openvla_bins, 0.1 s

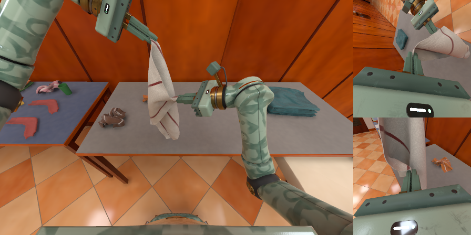R 13 -65 413, -81 -6 59, 40 -79 46, 2. L -67 -215 322, 81 34 47, -57 65 50, 2. Base. Head 0 48. Camera 1389, 0 -67 -74

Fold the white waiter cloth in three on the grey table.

131 123 126 128 134 125 0 126 128 129 127 120 122 0 128 128 128 128 128
